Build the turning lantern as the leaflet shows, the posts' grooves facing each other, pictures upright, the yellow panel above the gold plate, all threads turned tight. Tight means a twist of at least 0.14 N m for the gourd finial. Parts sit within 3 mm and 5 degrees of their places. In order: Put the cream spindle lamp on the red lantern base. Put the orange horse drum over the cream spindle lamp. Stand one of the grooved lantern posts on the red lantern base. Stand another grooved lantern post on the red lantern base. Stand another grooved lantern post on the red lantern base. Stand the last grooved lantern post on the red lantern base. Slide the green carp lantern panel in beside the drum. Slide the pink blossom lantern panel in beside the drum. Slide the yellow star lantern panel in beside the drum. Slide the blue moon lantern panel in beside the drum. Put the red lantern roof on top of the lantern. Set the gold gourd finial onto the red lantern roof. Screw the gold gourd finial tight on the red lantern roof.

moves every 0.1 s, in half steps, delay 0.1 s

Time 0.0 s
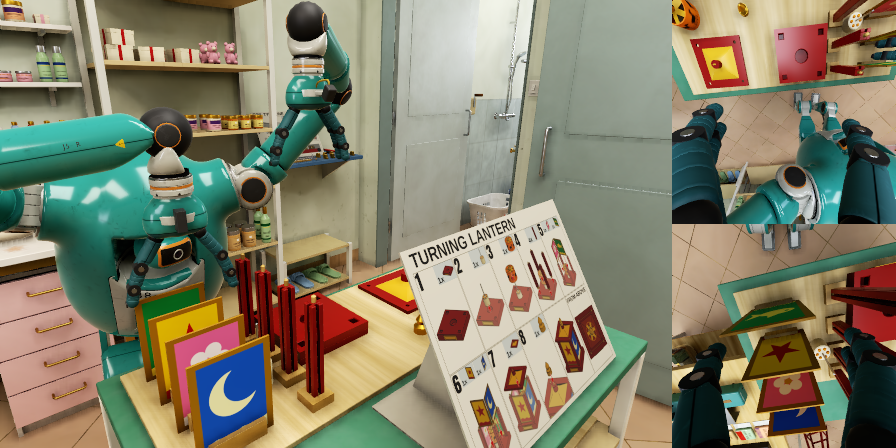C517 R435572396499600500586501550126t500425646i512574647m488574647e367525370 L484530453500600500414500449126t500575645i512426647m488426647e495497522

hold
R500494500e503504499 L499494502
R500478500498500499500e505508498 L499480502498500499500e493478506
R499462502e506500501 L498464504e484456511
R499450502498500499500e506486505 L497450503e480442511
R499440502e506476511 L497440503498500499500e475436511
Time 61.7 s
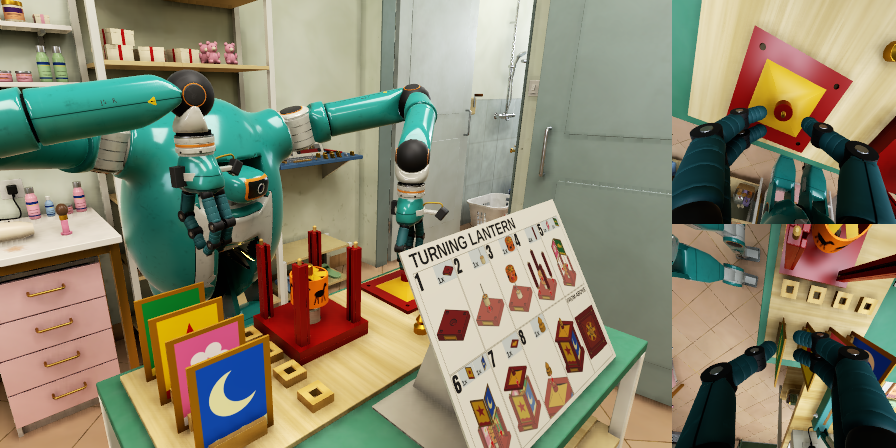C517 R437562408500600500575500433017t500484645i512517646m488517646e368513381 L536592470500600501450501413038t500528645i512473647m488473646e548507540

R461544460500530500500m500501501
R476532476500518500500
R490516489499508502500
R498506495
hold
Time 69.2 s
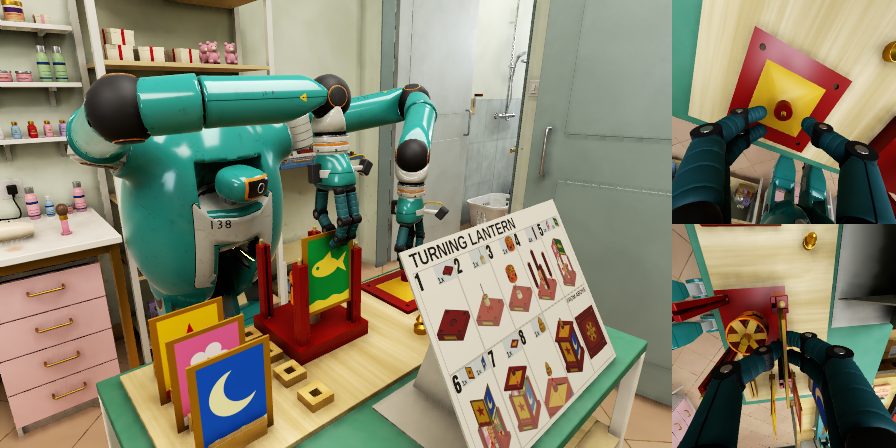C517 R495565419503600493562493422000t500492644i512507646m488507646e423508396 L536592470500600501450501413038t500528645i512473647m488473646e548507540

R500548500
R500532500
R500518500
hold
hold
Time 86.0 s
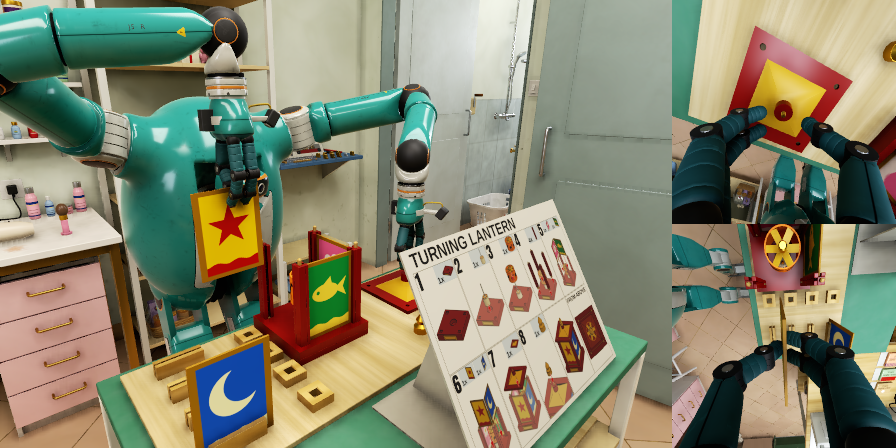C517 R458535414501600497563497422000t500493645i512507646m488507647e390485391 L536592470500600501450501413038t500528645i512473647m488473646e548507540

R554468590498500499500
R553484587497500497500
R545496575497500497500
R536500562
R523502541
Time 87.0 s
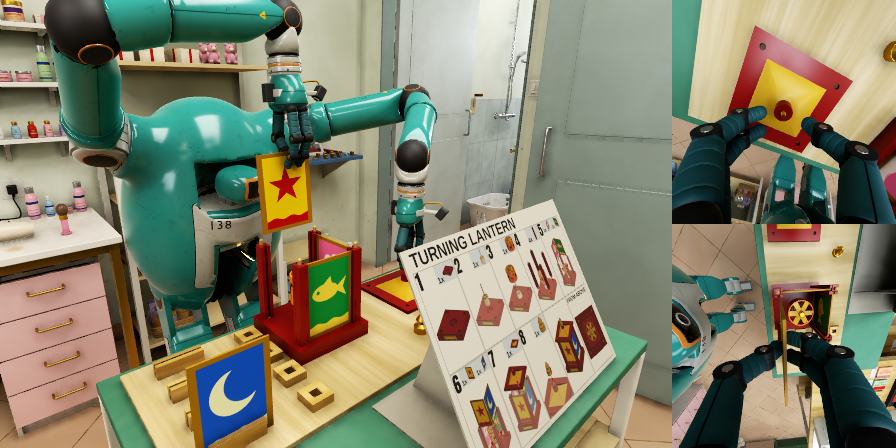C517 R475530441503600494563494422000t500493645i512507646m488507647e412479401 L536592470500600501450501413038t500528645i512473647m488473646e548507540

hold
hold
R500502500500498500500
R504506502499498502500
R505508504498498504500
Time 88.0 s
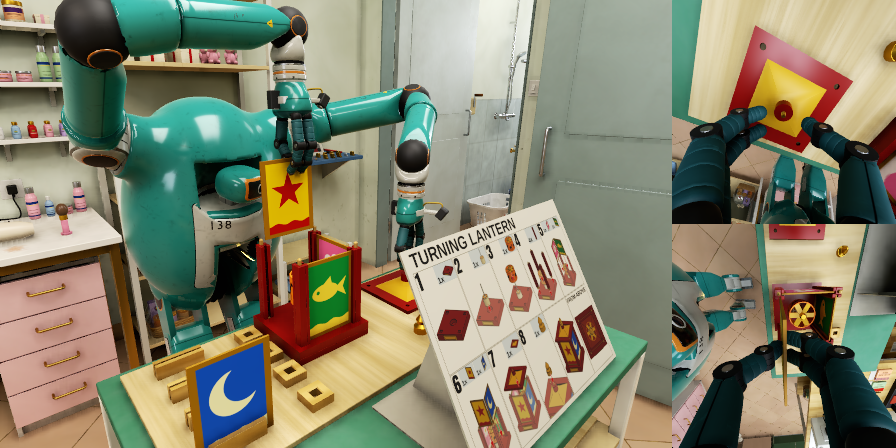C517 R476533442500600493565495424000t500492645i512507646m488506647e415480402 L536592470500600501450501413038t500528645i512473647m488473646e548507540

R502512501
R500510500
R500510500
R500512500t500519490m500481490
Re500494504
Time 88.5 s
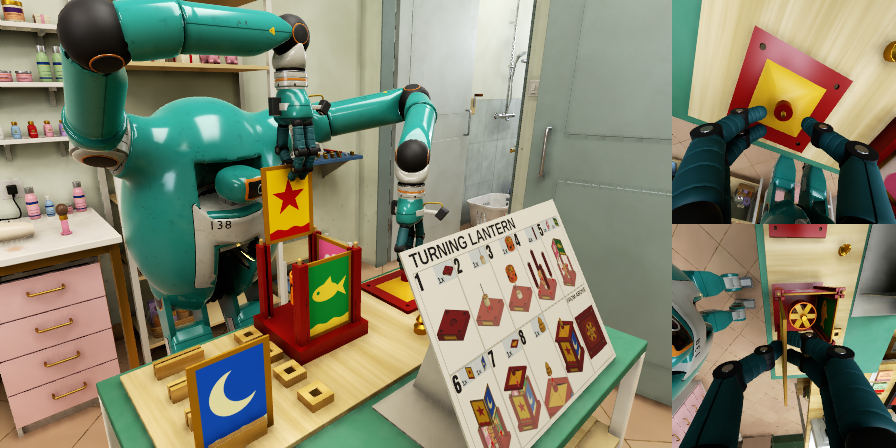C517 R476536442500600493565495424000t500492645i512507646m488506647e415482402 L536592470500600501450501413038t500528645i512473647m488473646e548507540

R500504500
hold
hold
hold
R500504500
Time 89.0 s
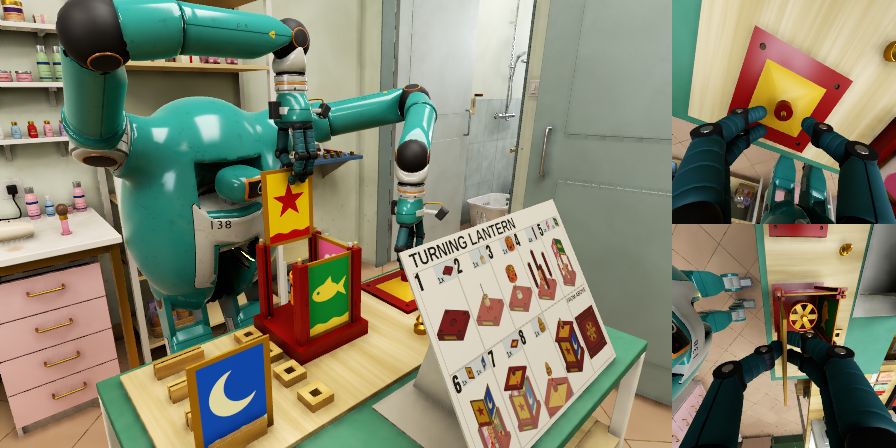C517 R476537442500600493565495424000t500492645i512507646m488506647e415481402 L536592470500600501450501413038t500528645i512473647m488473646e548507540

R500512500
R500532500499500502500
R500550500
R500562500
R500568500
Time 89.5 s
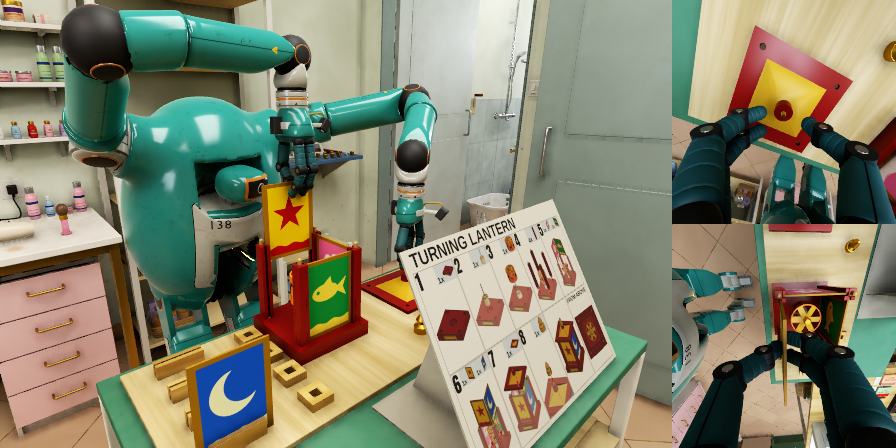C517 R476547442500600493565495424000t500492645i512507646m488506647e417486400 L536592470500600501450501413038t500528645i512473647m488473646e548507540

R499570502
R499572502
R500570500m500480489
R500564500
R500554500
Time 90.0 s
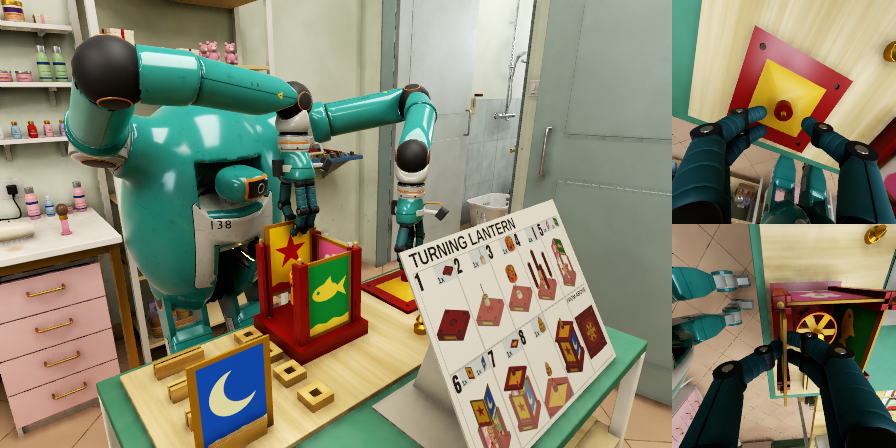C517 R476566442500600493565495424000t500492645i512507646m488506647e420495398 L536592470500600501450501413038t500528645i512473647m488473646e548507540

R500542500e507516499
R500524500
R500510500
R500504500
hold
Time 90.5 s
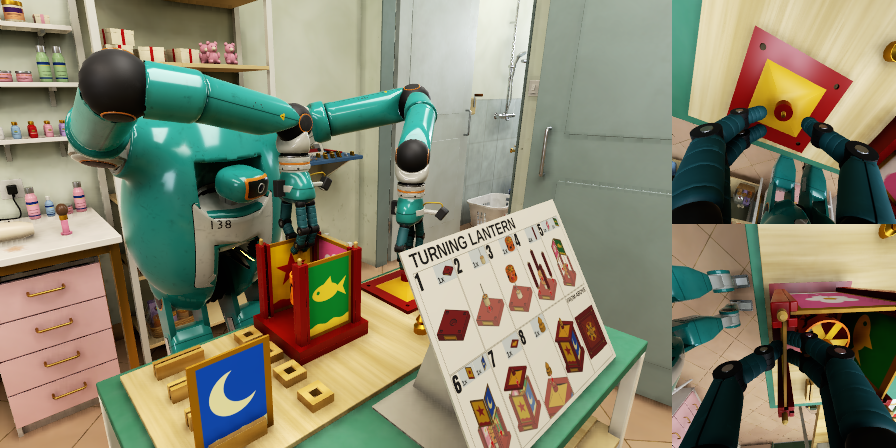C517 R476572442500600493565495424000t500492645i512507646m488506647e421498398 L536592470500600501450501413038t500528645i512473647m488473646e548507540

R500502500500498500500
hold
R500502500500500500500
Rt500514493i500489495m500485492
Rt500505498i500496499m500495498
R500500500t500499500i500501500m500501500
Rt500498500i500502500m500502500
Rt500497500i500503500m500503500
Rt500496500i500504500m500504500
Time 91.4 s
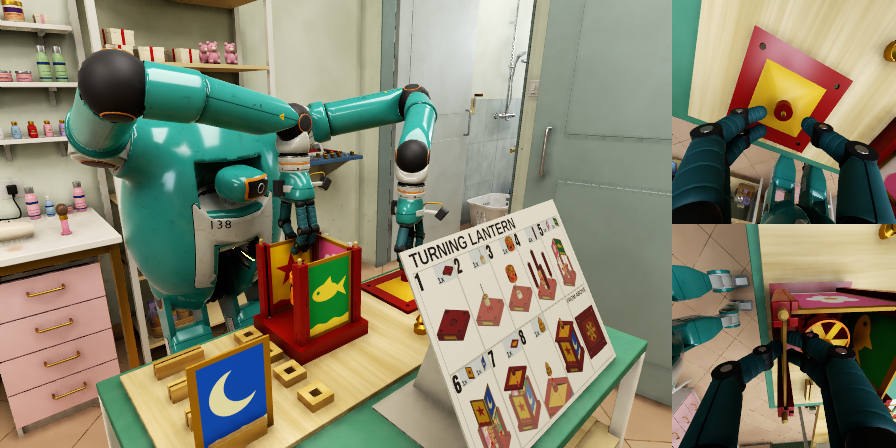C517 R476572442500600493565495424002t500490645i512509646m488508647e421498398 L536592470500600501450501413038t500528645i512473647m488473646e548507540

Rt500493500i500507500m500508500
Ri500505500
Rt500496500m500505500
hold
R500492500
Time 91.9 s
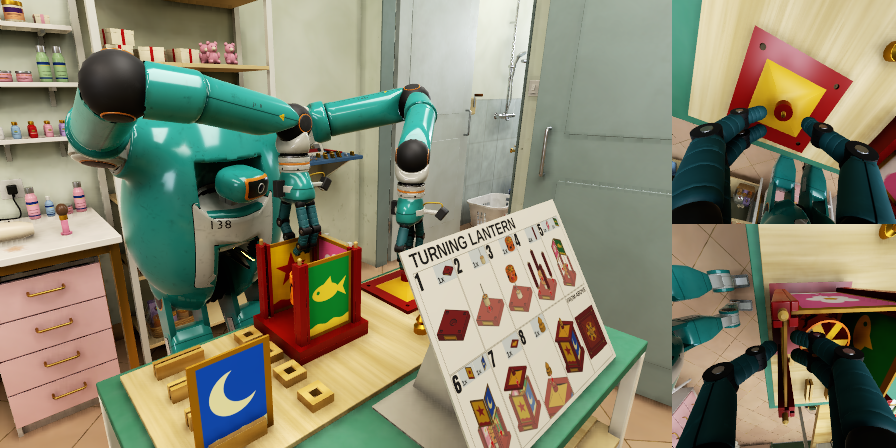C517 R476573442500600493565495424016t500483646i512515646m488516647e421498398 L536592470500600501450501413038t500528645i512473647m488473646e548507540

R501480498t500498500i500503500m500502500
R499456488
R496434474
R493428447
R490436419502502501500
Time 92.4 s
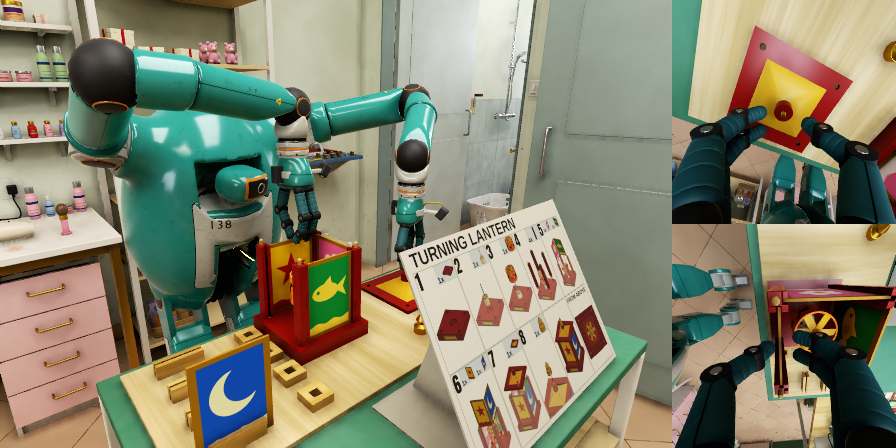C517 R475561438500600493565495424020t500481646i512518646m488518647e415492396 L536592470500600501450501413038t500528645i512473647m488473646e548507540

R486456399504502502500
R486478391
R486492389502500501500e445508475
R486498391
R486500389503502499500
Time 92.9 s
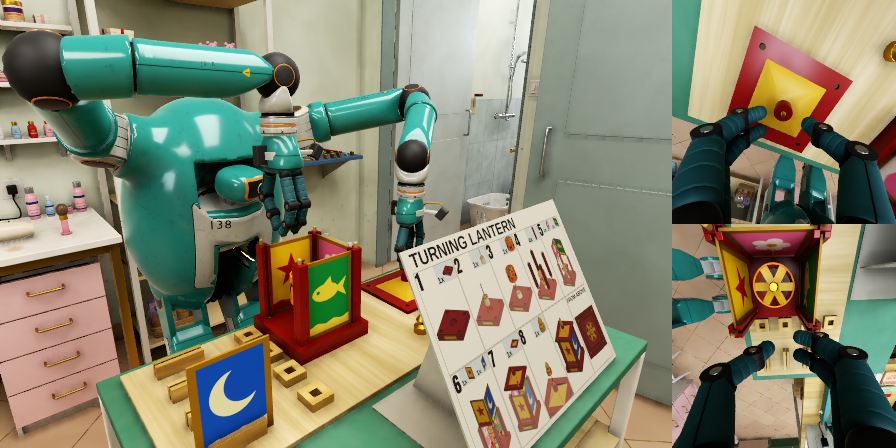C517 R471553410499600496564497424020t500481646i512518646m488518647e400494389 L536592470500600501450501413038t500528645i512473647m488473646e548507540

R486502391
R485504388502502501500
R486510391
R487530391500500500500
R487552398502500501500e496530489
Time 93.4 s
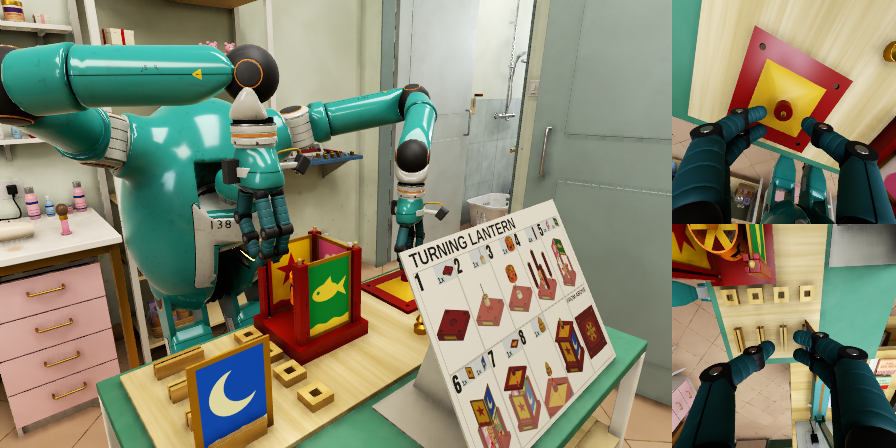C517 R467555380499600498564499423020t500481646i512518646m488518647e393500385 L536592470500600501450501413038t500528645i512473647m488473646e548507540

R487560411
R492554431500502500500
R495538456
R496522479
R500508491
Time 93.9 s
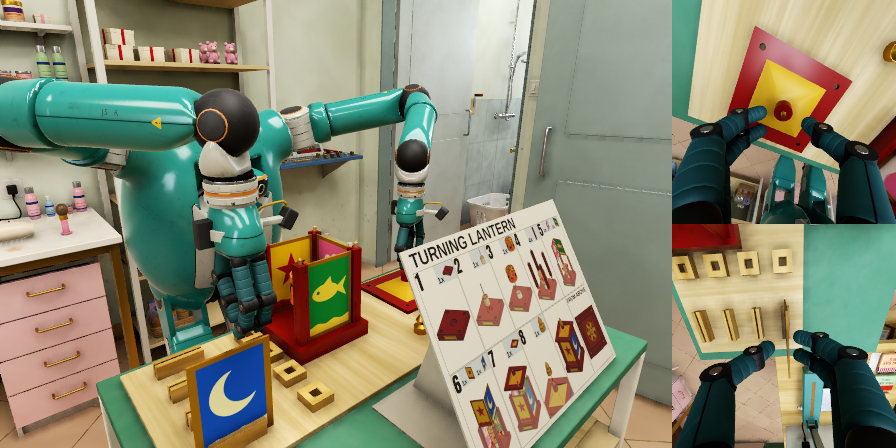C517 R465568362499600500563501422020t500481646i512518646m488518647e394507383 L536592470500600501450501413038t500528645i512473647m488473646e548507540

hold
R500502500
hold
hold
R500504500
R500510500
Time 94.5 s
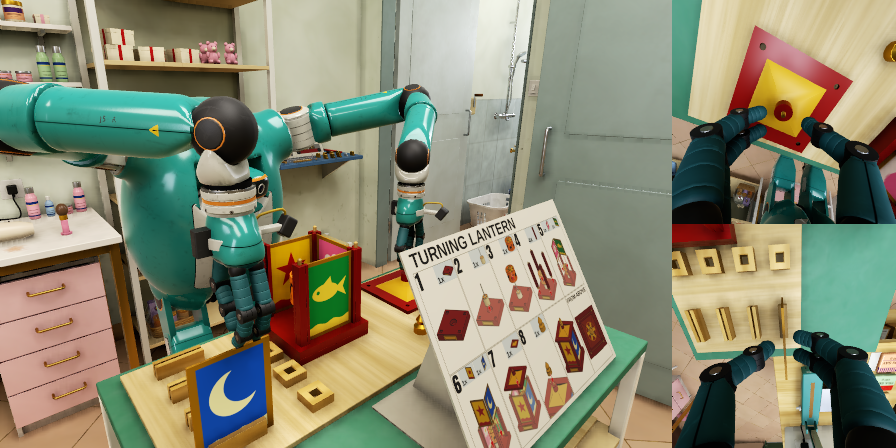C517 R464569361499600500563501422020t500481646i512518646m488518647e394507383 L536592470500600501450501413038t500528645i512473647m488473646e548508540

R499522502
R501536503t500503500i500498500m500497500
R500540500t500505500i500495500m500494500
R500536500t500505500
R500524500t500505500i500495500m500494500
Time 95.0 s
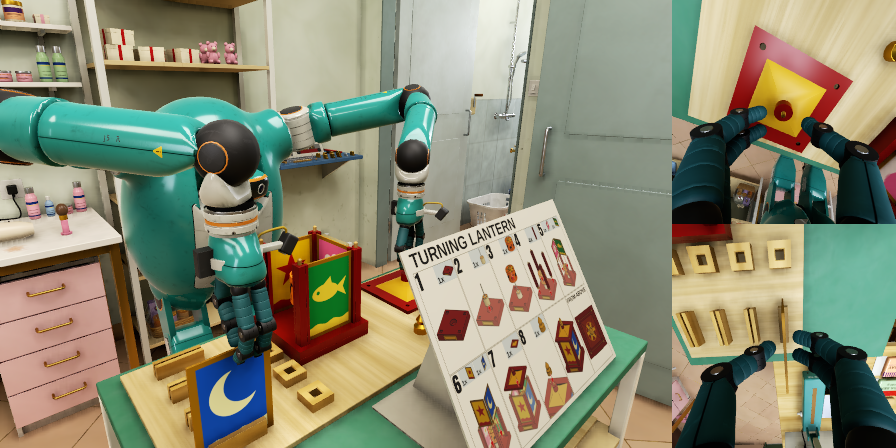C517 R464577361499600500563501422014t500484646i512516646m488515647e394512382 L536592470500600501450501413038t500528645i512473647m488473646e548508540

R500514500t500505500i500495500m500494500
Rt500505500i500495500m500494500
Rt500505500i500495500m500494500
Rt500505500i500495500m500495499
Rt500500499i500495500m500499499
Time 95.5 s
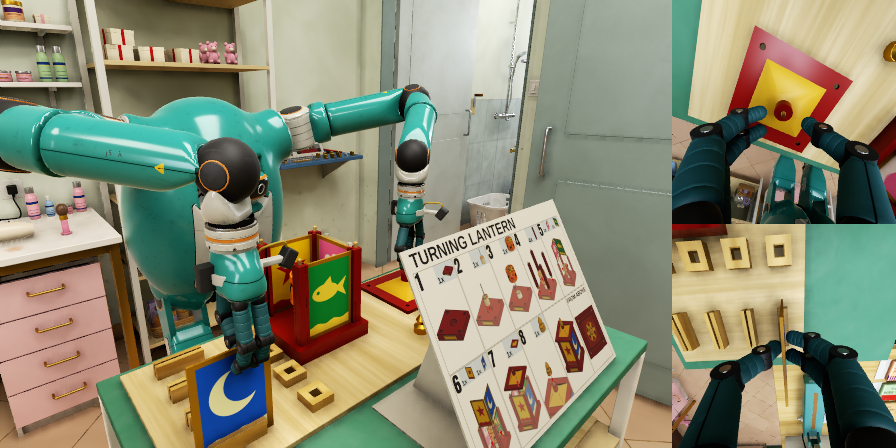C517 R464579361499600500563501422001t500490646i512509647m488508648e394513382 L536592470500600501450501413038t500528645i512473647m488473646e548508540

Rt500504498i500498499m500495498
Rt500512494i500493496m500489495
Rt500520490i500488494m500484493
R500496500t500522488i500486493m500483492
R500486500i500486493
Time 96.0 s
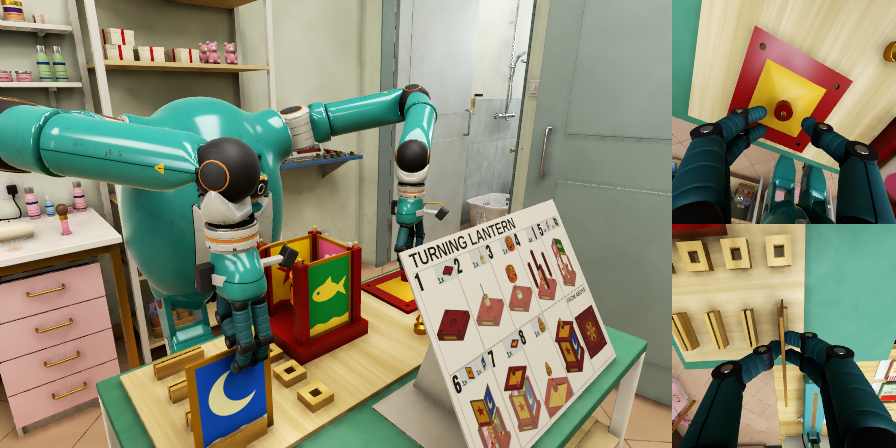C517 R464579361499600500563501422000t500492645i512507646m488507647e394513382 L536592470500600501450501413038t500528645i512473647m488473646e548508540

R501462503t500520489m500482491
R500436504500504500500e499464506
R502414521500516500500e498450510
R504402541500532500500e494446513
R509396568498552499500e495442515
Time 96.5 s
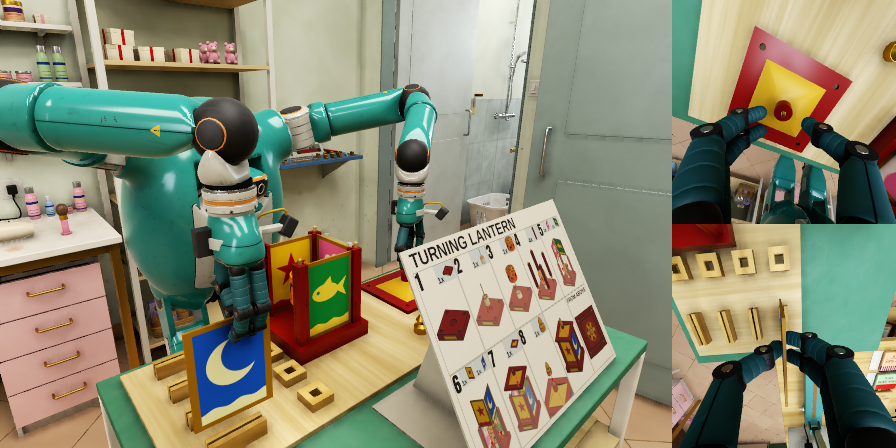C517 R465564364499600500556500417000t500492645i512507646m488506647e393503384 L536592470500600501450501413038t500528645i512473647m488473646e548507540

R514394587496570498500e500436520
R514396601496580498500e506434525
R513402602498584499500e515434531
R512416604497584501500e522440534
R512438604497584501500e528444536
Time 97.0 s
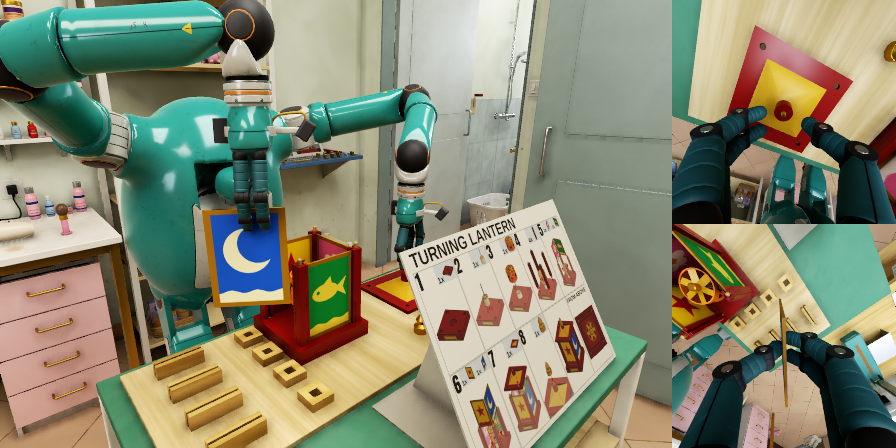C517 R468536389499600496491496400000t500492645i512507646m488506647e396485391 L536592470500600501450501413038t500528645i512473647m488473646e548507540

R514462601497582501500e530454535
R513480593499578502500e531462534
R511492579499566502500
R508502561499552502500
R504506539500534500500
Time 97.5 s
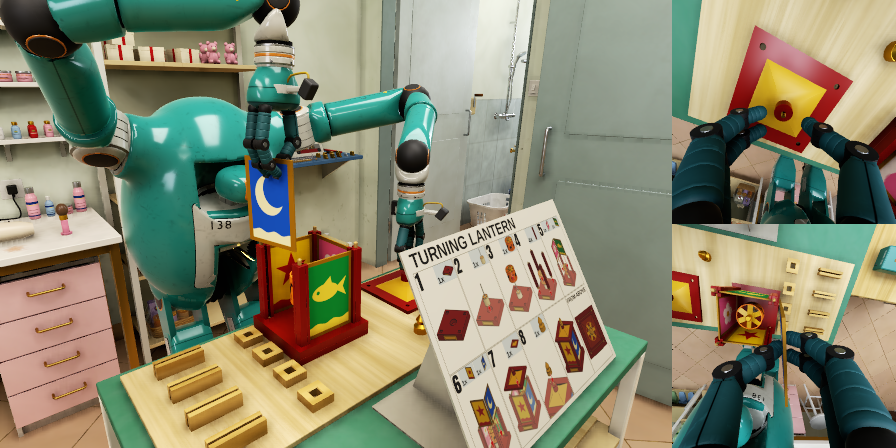C517 R471529413494600495431492428000t500492645i512507646m488506647e403476400 L536592470500600501450501413038t500528645i512473647m488473646e548508540

R502512521500516500500
R501510507502506501500
hold
hold
hold
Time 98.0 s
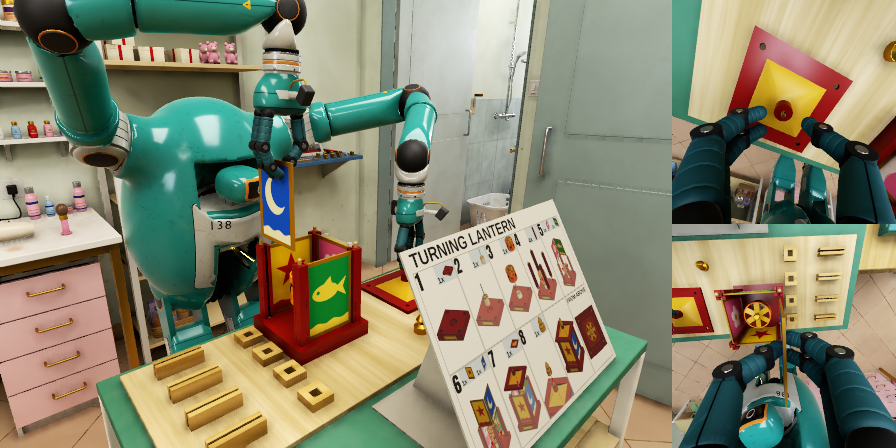C517 R472530417493600496423492437000t500492645i512507646m488506647e404475400 L536592470500600501450501413038t500528645i512473647m488473646e548507540

R501500498
R502504496
R502506495501498498500
R502508495
R502508495502498501500
R502508495502498501500
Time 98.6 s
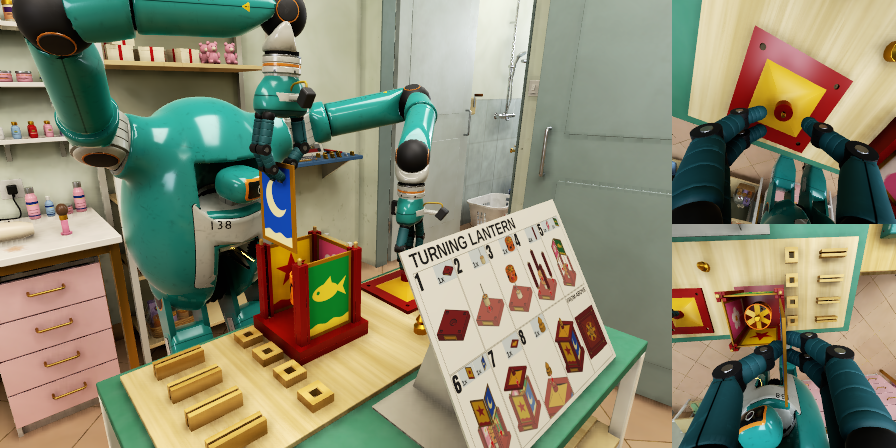C517 R473532416494600496423493436000t500492645i512507646m488506647e404477399 L536592470500600501450501413038t500528645i512473647m488473646e548507540

R502510496
R501510498
R501510498
R501508498
R501510498
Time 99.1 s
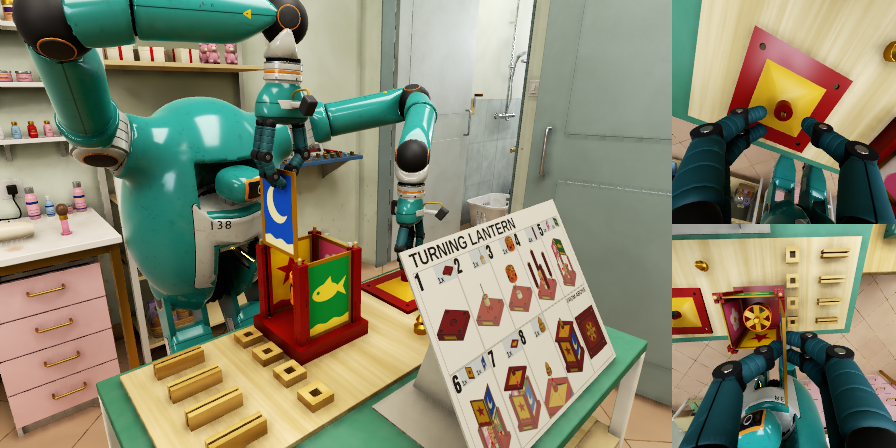C517 R473534415494600497424493436000t500492645i512507646m488506647e404478399 L536592470500600501450501413038t500528645i512473647m488473646e548507540

R500510500
R500510500
R500508500
R500508500
hold
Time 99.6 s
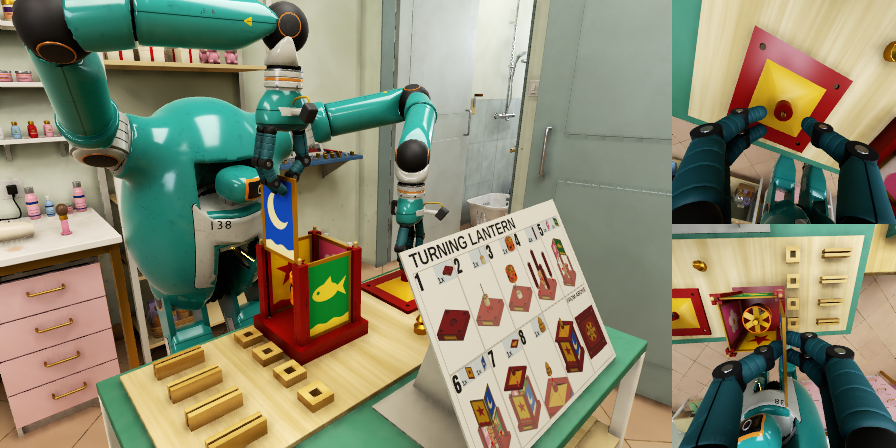C517 R473537415494600497424493436000t500492645i512507646m488506647e404479398 L536592470500600501450501413038t500528645i512473647m488473646e548507540

hold
hold
R500504500
R500514500
R500532500
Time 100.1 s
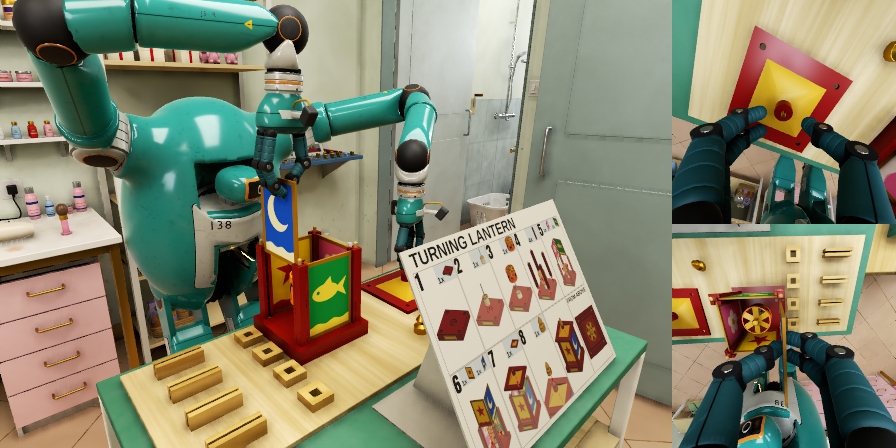C517 R473539415494600497424493436000t500492645i512507646m488506647e405480398 L536592470500600501450501413038t500528645i512473647m488473646e548507540

R500548500
R500562500e503522488
R500568500e505522489
R500570500e507524490
R500572500503498499500e508530488
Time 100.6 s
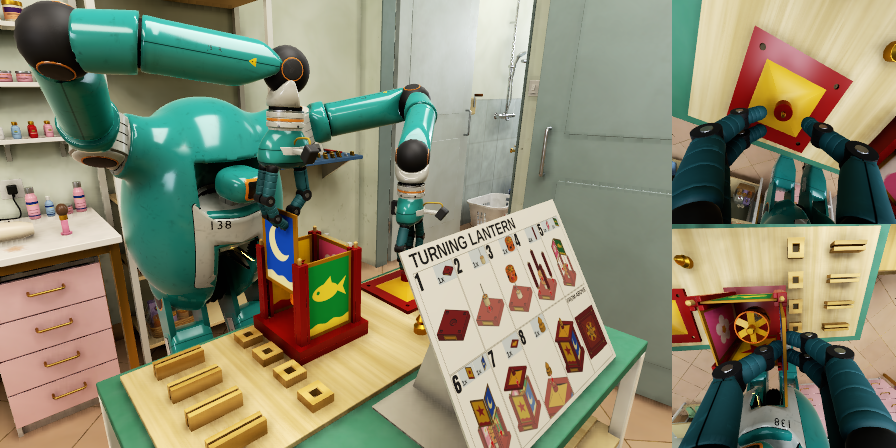C517 R473555415494600497424493436000t500492645i512507646m488506647e406486395 L536592470500600501450501413038t500528645i512473647m488473646e548508540

R500570500
R500568500500500500500
R499556502
R500540500
R500524500
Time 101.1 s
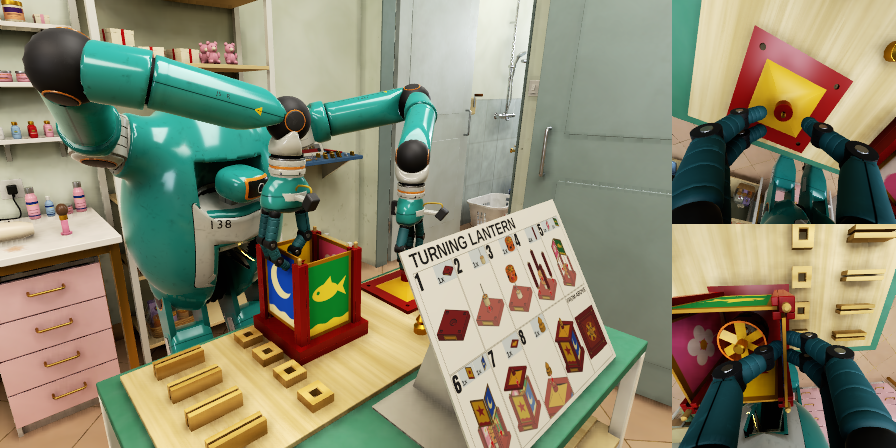C517 R473571415494600497424494435000t500492645i512507646m488506647e409493392 L536592470500600501450501413038t500528645i512473647m488473646e548507540

R500512500
R500504500
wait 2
R500502500t500510495i500492496m500491496
R500504500t500499500i500499500m500499500
Rt500498500i500501500m500501500
Rt500498500i500503500m500503500
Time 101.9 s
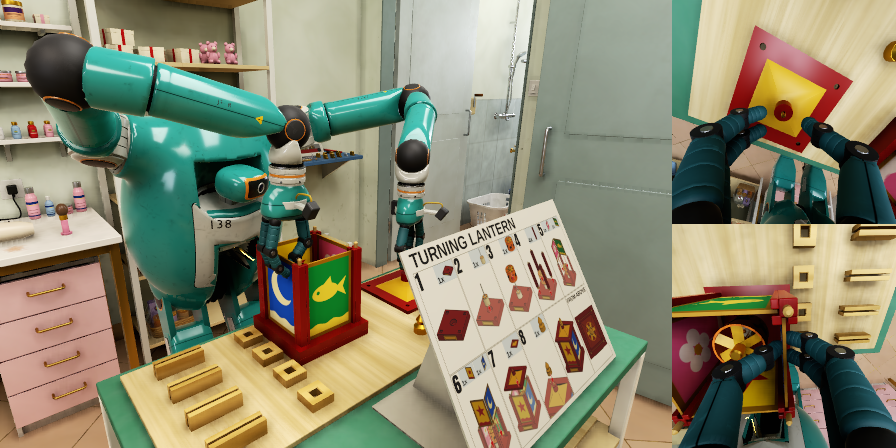C517 R473572415494600497424494435000t500491645i512508646m488507647e409494392 L536592470500600501450501413038t500528645i512473647m488473646e548507540

Rt500497500i500504500m500504500
Rt500493500i500508500m500509500
hold
Ri500504501m500505500
hold
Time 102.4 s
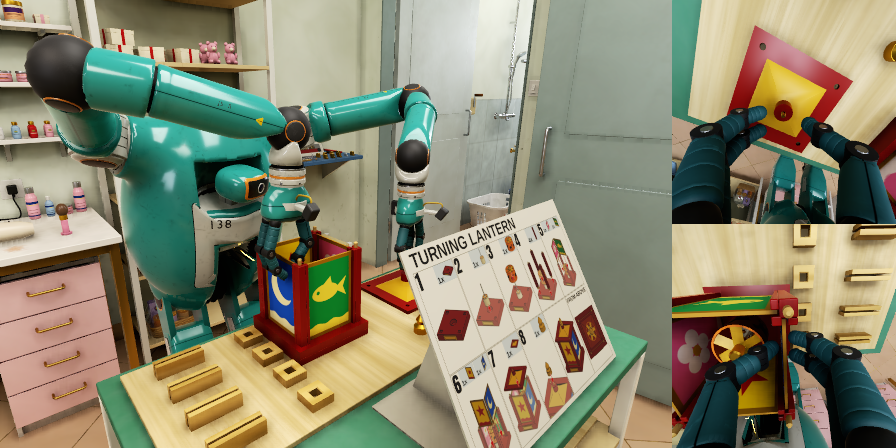C517 R473573415494600497424494435014t500484645i512515646m488515647e409494392 L536592470500600501450501413038t500528645i512473647m488473646e548507540

L500504500
L500508500
L500518500
L498530499t500498500i500502500m500501500
Ri500501500 L498534499t500495500i500505500m500504500
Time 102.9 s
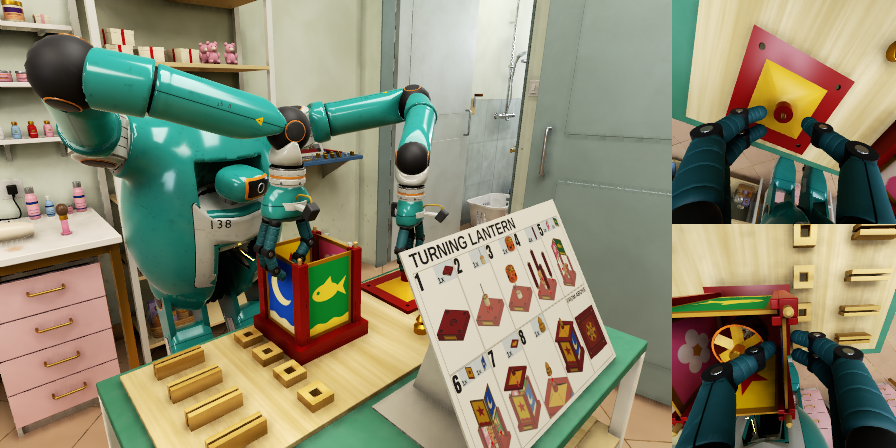C517 R473573415494600497424494435016t500483645i512515647m488516647e409494392 L536595470500600501450501413038t500528645i512473647m488473646e549509539

L500532500t500493500i500506500m500506500
L500522500t500488500i500512500m500511500
L500512500t500489500i500511500m500511500
L500506500t500497499i500503499m500502499
Lt500491496i500506497m500505498
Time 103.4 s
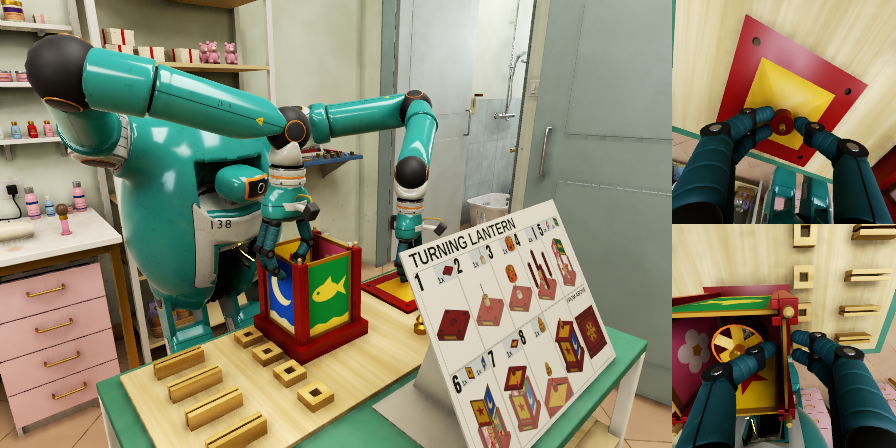C517 R473573415494600497424494435017t500483645i512516647m488516647e409494392 L536601470500600501450501413018t500518646i512483647m488482647e549511537

Lt500484491i500511494m500510495
Lt500480491i500514494m500513495
Lt500480491i500515495m500514495
R500492500 L500494500t500481492
R500484500 L500486500
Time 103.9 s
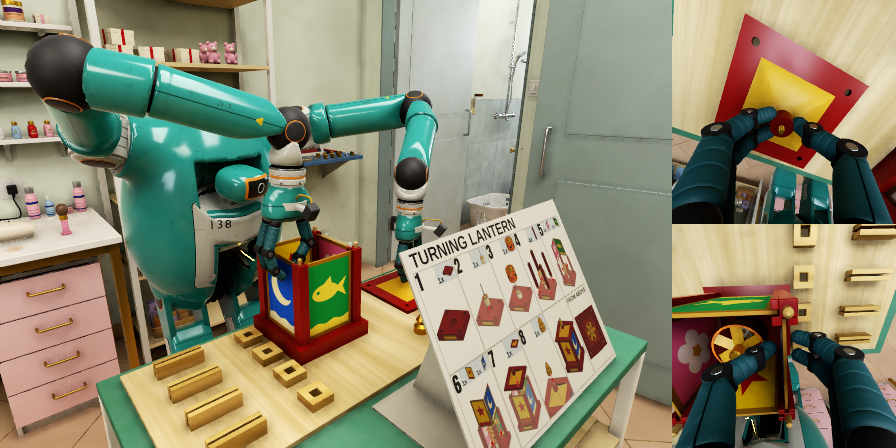C517 R473573415494600497424494435017t500483645i512516647m488516647e409494392 L536601470500600501450501413016t500516644i512484646m488483645e549512537

R500462500 L501462498
R498436499 L500436500
R485418493 L498412499
R467418485501500498500e453460501 L496400498
R444434473e429466492 L485394489
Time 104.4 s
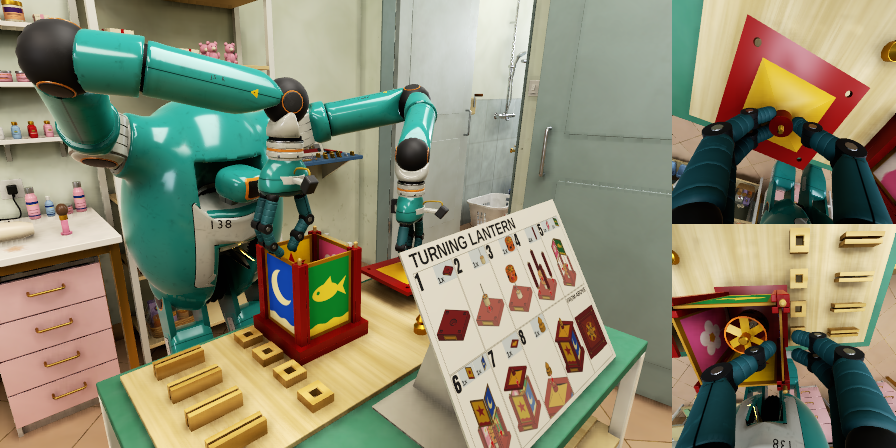C517 R471558414494600497424494435017t500483645i512516647m488516647e402486393 L536586470500600501450501413016t500516644i512483646m488482646e547504542

R420456460501500498500e408480485 L469392477e489456486
R407478454 L448396459e490456465
R403490452501500498500 L431400443e488458440
R399500451503500499500 L421416436e485462421
R399500451503500499500 L418430433500498500500e479462416
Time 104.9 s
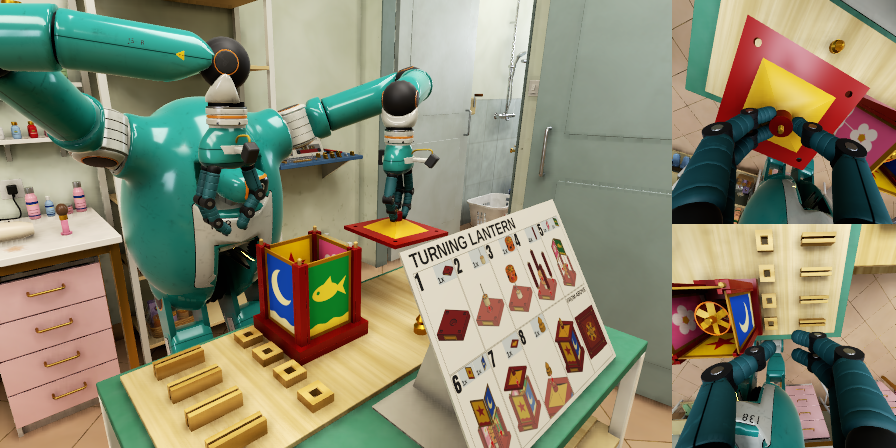C517 R448549403497600498424497435017t500483645i512516647m488516647e374485390 L523558460501600501450501413016t500516644i512483646m488482646e544493530

R403502452501500498500 L416456434e476472412
R409498455 L416474434e473480413
R421502462503500499500 L418492435501500503500e468488409
R440500469 L419496435
R459500479500500500500 L419498435500498500500
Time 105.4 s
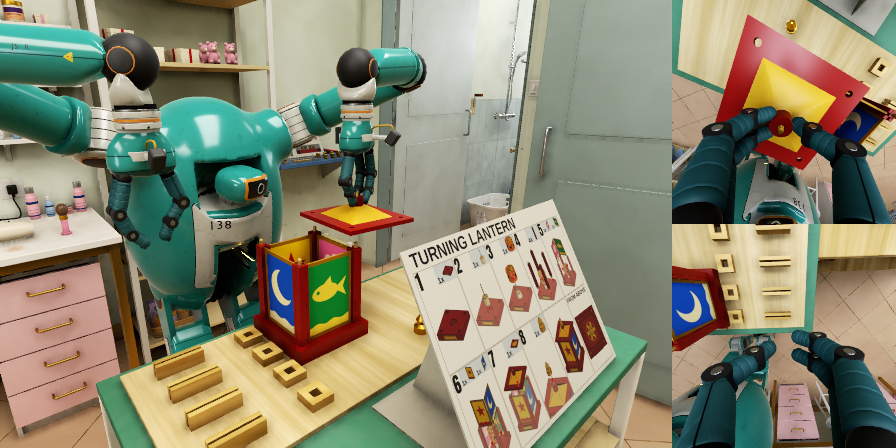C517 R424549392499600500424500435017t500483645i512516647m488516647e348490393 L501549443500600501451501413016t500516644i512483646m488482646e536488506

R478502490 L423500437
R491500496 L434500446
L448504459t500482492i500516493m500515494
L468506475
L484510486
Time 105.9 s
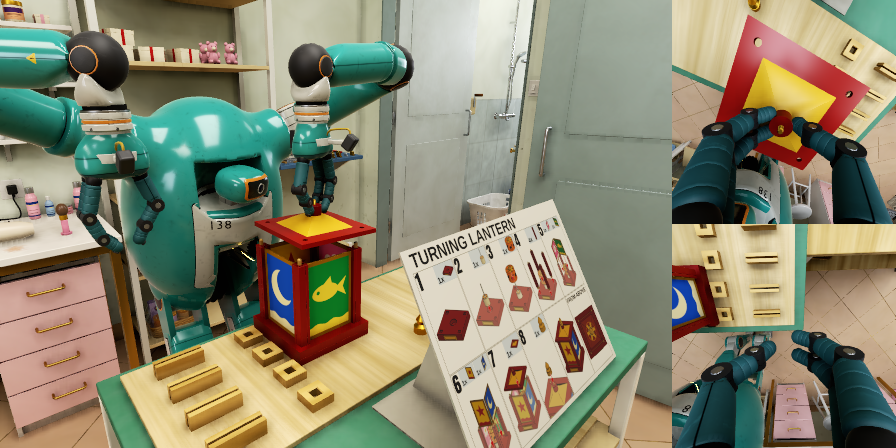C517 R419549390499600500424499435017t500483645i512516647m488516647e345491394 L483550429501600502452502412016t500516644i512484646m488482646e525488489

L495508496
hold
L500500500
hold
hold
L500502500500498500500
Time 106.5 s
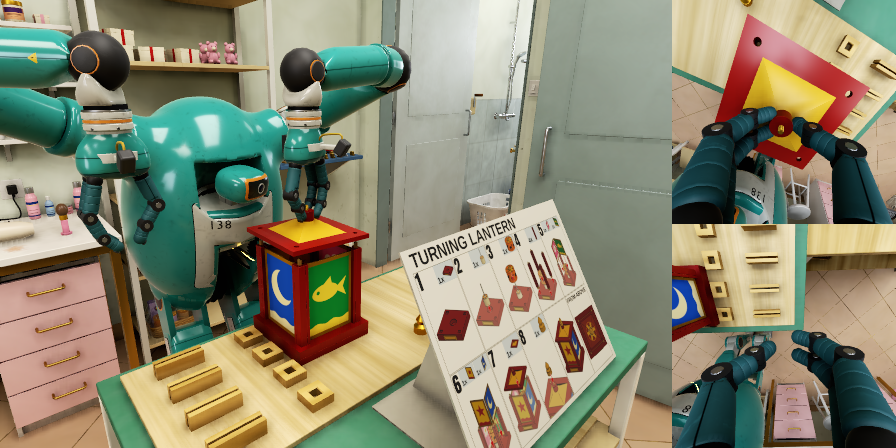C517 R420549390499600500424499435017t500483645i512516647m488516647e346491394 L481551428501600501452501412016t500516644i512484646m488482646e525489488

L501506498501496498500
L501508498503496497500
L501508498
L500508500
L500508500501500498500
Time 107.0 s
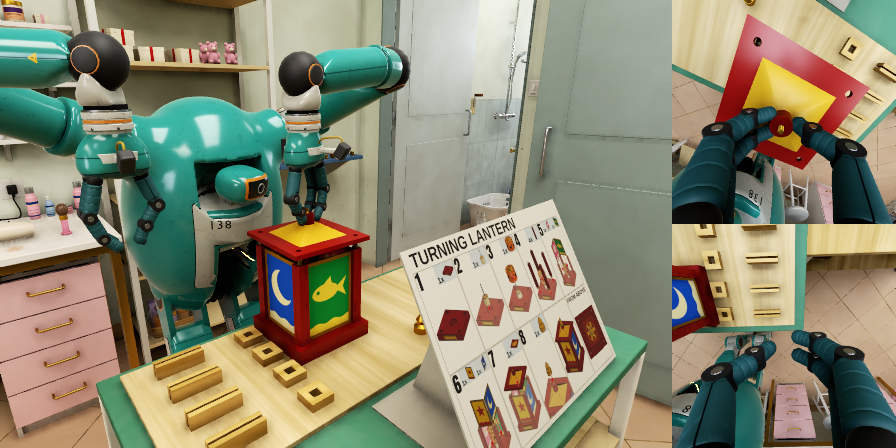C517 R420549390499600500424499435017t500483645i512516647m488516647e346491394 L482553427502600503454503411016t500516644i512484646m488482646e525489487

L500508500
L500508500
L500510500
L500510500
L500508500e498498499
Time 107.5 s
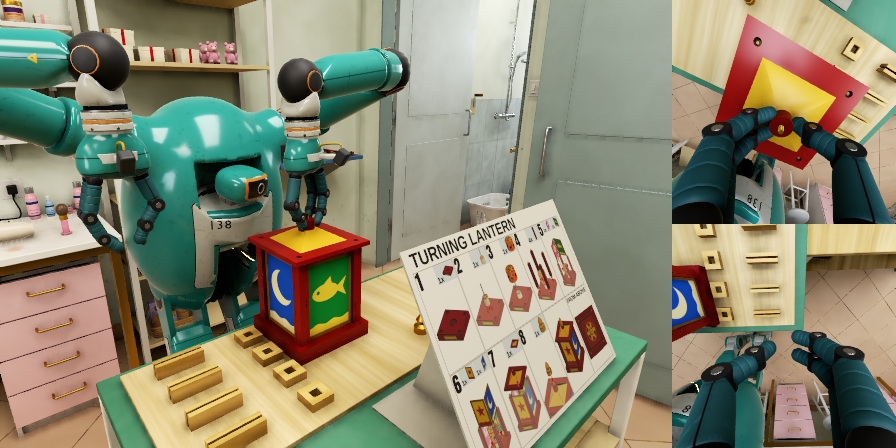C517 R420549390499600500424499435017t500483645i512516647m488516647e346491394 L482556427503600503454504411016t500516644i512484646m488482646e525490486

L500508500e498496499
hold
L500498500
hold
hold
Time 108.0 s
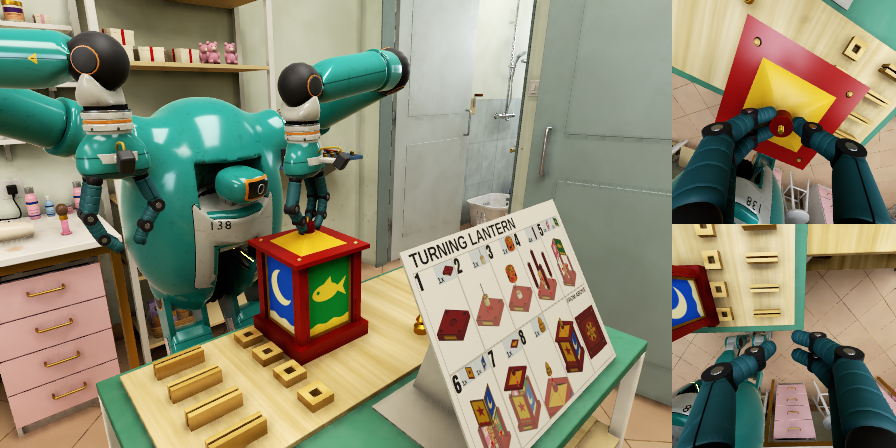C517 R420549390499600500424499435017t500483645i512516647m488516647e346491394 L482557427503600503454504411016t500516644i512484646m488483645e524490486

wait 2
L500500500
Lt500483493i500515494m500514495
L500502500t500492497i500507498m500507498
Lt500501500i500500501m500499500
Lt500502500i500498500m500498500
Lt500503500i500497500m500497500
Lt500503500i500496499m500497500
Lt500506500i500494500m500494500
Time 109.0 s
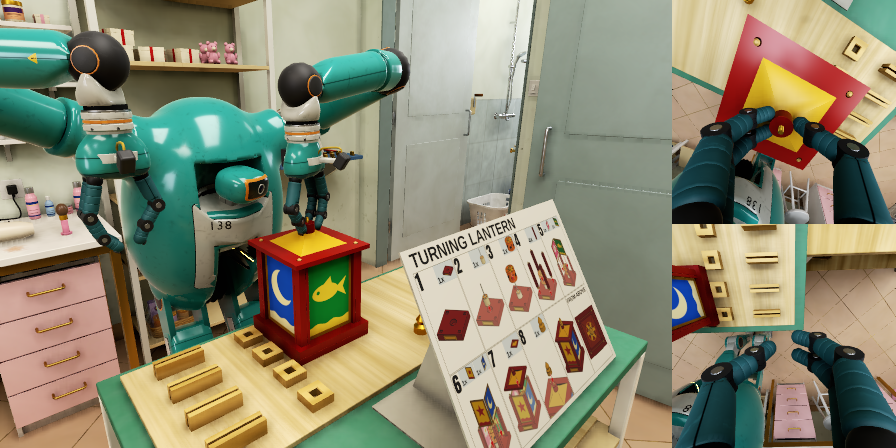C517 R420549390499600500424499435017t500483645i512516647m488516647e346491394 L482557427503600503454504411021t500519645i512481646m488480646e524490486

Lt500506500
Lm500497501
L500494500t500503501
L500482500500498500500t500502501i500498501m500499501
L508464501500488500500t500503500i500497500m500498500
